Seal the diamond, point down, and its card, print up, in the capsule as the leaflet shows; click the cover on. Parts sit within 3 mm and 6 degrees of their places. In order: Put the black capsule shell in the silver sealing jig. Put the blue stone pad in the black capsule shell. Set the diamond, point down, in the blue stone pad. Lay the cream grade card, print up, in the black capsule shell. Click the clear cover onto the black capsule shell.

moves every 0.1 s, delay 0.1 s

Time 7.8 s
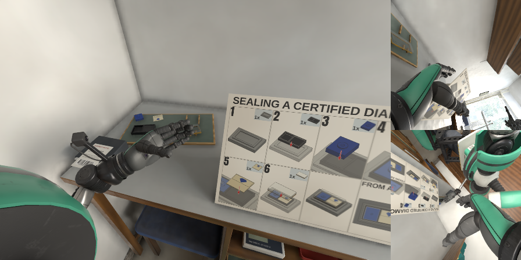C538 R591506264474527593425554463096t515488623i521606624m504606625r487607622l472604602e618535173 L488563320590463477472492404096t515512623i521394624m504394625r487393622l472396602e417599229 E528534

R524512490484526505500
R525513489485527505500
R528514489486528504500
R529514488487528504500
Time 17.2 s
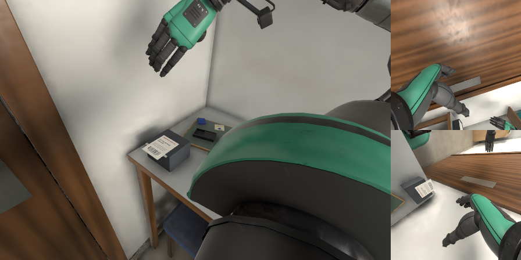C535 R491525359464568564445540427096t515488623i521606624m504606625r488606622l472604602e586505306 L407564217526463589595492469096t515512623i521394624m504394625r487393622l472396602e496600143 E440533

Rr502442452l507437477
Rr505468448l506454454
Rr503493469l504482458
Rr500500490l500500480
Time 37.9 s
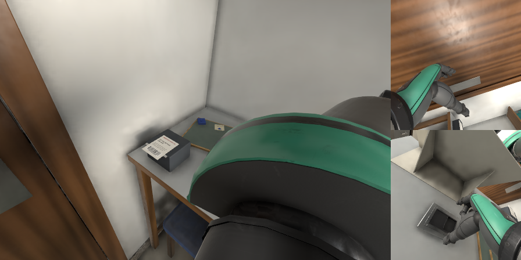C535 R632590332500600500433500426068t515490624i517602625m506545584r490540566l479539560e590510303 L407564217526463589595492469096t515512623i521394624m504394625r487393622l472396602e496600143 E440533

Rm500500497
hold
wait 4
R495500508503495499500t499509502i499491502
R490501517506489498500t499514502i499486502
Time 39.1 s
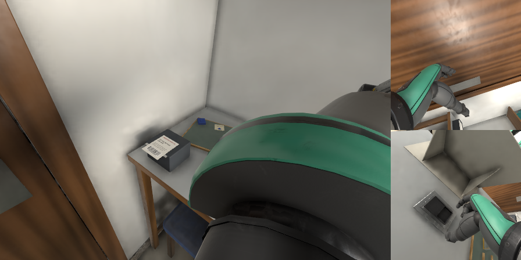C535 R626591344504599512452512413046t515504623i515587622m506544575r490540566l479539560e587504304 L407564217526463589595492469096t515512623i521394624m504394625r487393622l472396602e496600143 E440533

R470498542508470492500t500503494i500496493
R470497542507470491500t500503497i500499500
R469496541505470491500t500506498i500495500m500500498r500500499l500500499
R468495540503470490500t500502499i500499499m500499500r500500501
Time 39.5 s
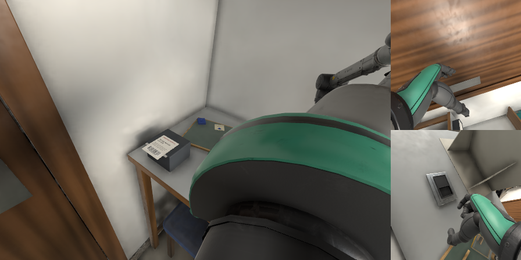C535 R613590362507596526496527404037t515511614i515581613m506544575r490540566l479539560e580498308 L407564217526463589595492469096t515512623i521394624m504394625r487393622l472396602e496600143 E440533

R468494539502470490500t500504500i501496498m500500499r500500499
R468493537501470490500t500506500i501494498m500500497r500500497l501500497
R468492535500470490500t501508499i501493498m500500497
R468492534499470490500t500497497i499504499m500500502r500500502l500500501
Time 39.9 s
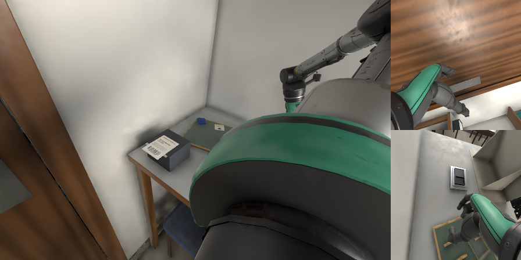C535 R600588379508594532542526413029t515516613i516576612m506544573r490540564l479539558e572495314 L407564217526463589595492469096t515512623i521394624m504394625r487393622l472396602e496600143 E440533

R468491532498470490500i499507500m500500503r500500502l500500502e487500513
R467491531497470491500
R467491529497470491500r500500501l500500501
R468492527496470491500
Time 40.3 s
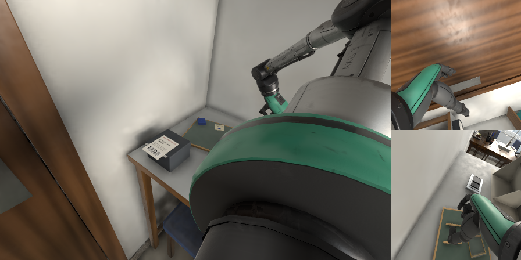C535 R586584394507594532579515440033t515514610i515580611m506544574r490540565l479539559e566495320 L407564217526463589595492469096t515512623i521394624m504394625r487393622l472396602e496600143 E440533

R467493526496470491500
R467493525496470492500
R468494523497470493500
R468494521497469493500
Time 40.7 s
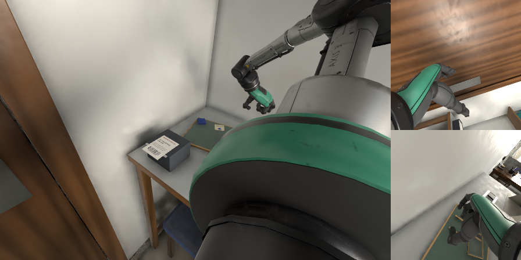C535 R572581405505596529598500481034t515513610i515580611m506544574r490540566l478539559e561495324 L407564217526463589595492469096t515512623i521394624m504394625r487393622l472396602e496600143 E440533

R468496519496469493500
R468497517496469493500
R468500516496469494500
R468501515495469495500
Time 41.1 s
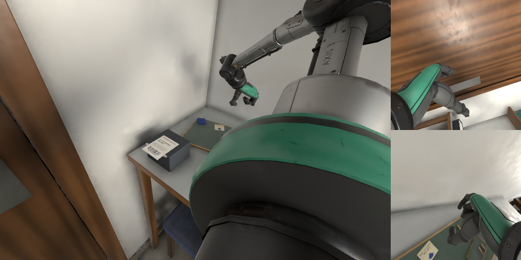C535 R558579413504597524596490526034t515513610i515580611m506544574r490540566l478539559e558494325 L407564217526463589595492469096t515512623i521394624m504394625r487393622l472396602e496600143 E440533

R469504513495469496500
R469506511495469496500
R469509509495469496500
R470511508495469497500
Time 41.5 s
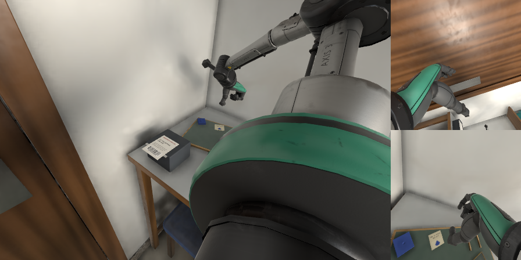C535 R544581419501598517573487567034t515513610i515580611m506544574r490540566l478539559e558496326 L407564217526463589595492469096t515512623i521394624m504394625r487393622l472396602e496600143 E440533

R470514507494469498500
R470518506494469498500
R471522504495469499500
R472524503495470499500
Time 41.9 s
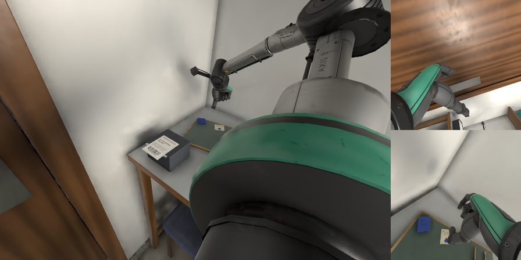C535 R530587422500600509534492594034t515513610i515580611m506544574r490540566l478539559e559500329 L407564217526463589595492469096t515512623i521394624m504394625r487393622l472396602e496600143 E440533

R476523501495474499500
R481521500496479500500
R488515499498486501500
R493509499499493501500
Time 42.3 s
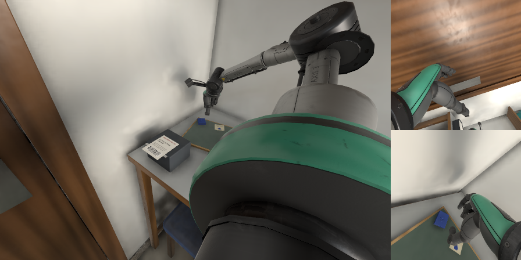C535 R520597422501600501496499600034t515513610i515580611m506544574r490540566l478539559e561509333 L407564217526463589595492469096t515512623i521394624m504394625r487393622l472396602e496600143 E440533

R496504500499496500500
R498503500
R499501500500499500500
hold
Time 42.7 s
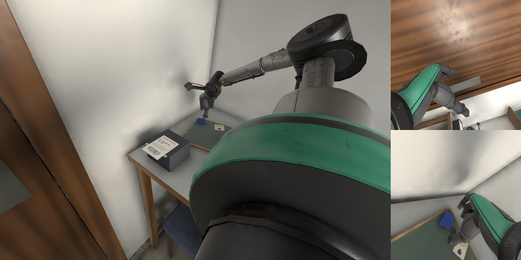C535 R518600422500600500488500599034t515513610i515580611m506544574r490540566l478539559e562512334 L407564217526463589595492469096t515512623i521394624m504394625r487393622l472396602e496600143 E440533

hold
hold
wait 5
R501506500
R501514501500501500500
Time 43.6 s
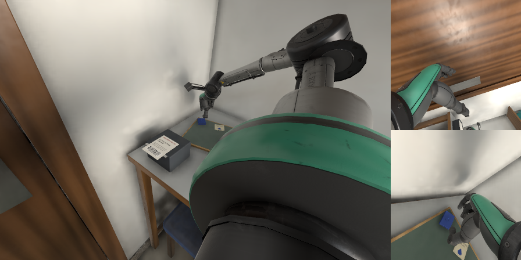C535 R517600422500600500487500599034t515513610i515580611m506544574r490540566l478539559e562512334 L407564217526463589595492469096t515512623i521394624m504394625r487393622l472396602e496600143 E440533

R501521502500503500500
R502524503500503500500
R502521502
R501515500
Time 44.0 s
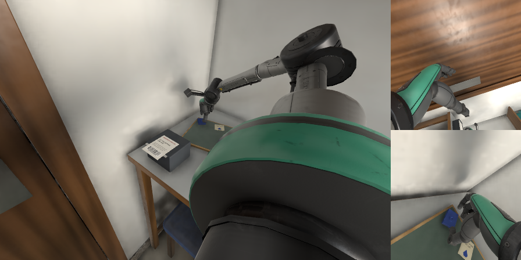C535 R518608422500600500490500599034t515513610i515580611m506544574r490540566l478539559e561516337 L407564217526463589595492469096t515512623i521394624m504394625r487393622l472396602e496600143 E440533

R500510500
R500508500
hold
R500506499t501503497i501498497
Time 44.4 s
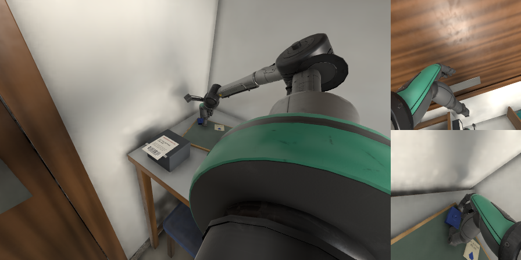C535 R518612423500600500490500600034t515513610i515580611m506544574r490540566l478539559e560520338 L407564217526463589595492469096t515512623i521394624m504394625r487393622l472396602e496600144 E440533

R500507500t502508497i502492497
R500508500t502512497i502488497
Rt500502500i500498500
Rt500503499i500497499m500500497r500500498l501500498
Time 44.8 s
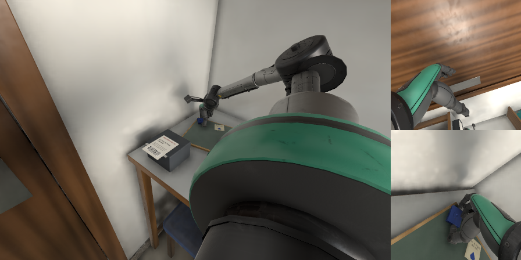C535 R518613423500600501490499600026t516518607i516576608m506544574r490540566l478539559e560520338 L407564217526463589595492469096t515512623i521394624m504394625r487393622l472396602e496600144 E440533

Rt501505499i501496499r500500497
Rm500500497l501500497
R500501499i501494499m500500497r500500497
R500498499m500500497r500500497l501500497
R500493499
R500488499t500505499m500500497r500500497l500500498
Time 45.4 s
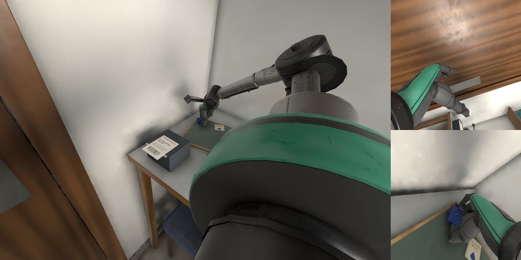C535 R518613423500600500490500600026t516519606i517575607m506544569r491540562l479539556e560520338 L407564217526463589595492469096t515512623i521394624m504394625r487393622l472396602e496600143 E440533

R500481499m500500497l500500498
R500476499m500500497r499500497l500500498
R499478500
R499483500m500501497r499501498l500501499
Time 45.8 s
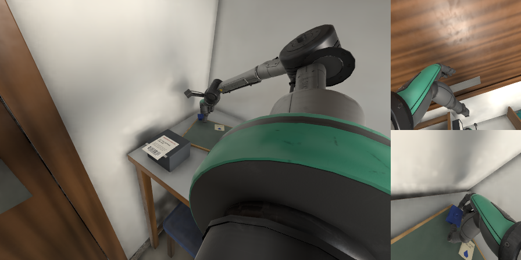C535 R518606422500600500490500600026t516519606i517575607m506544566r491540559l479539553e561515336 L407564217526463589595492469096t515512623i521394624m504394625r487393622l472396602e496600143 E440533

R500491500
hold
Rr500502499l500501499
hold
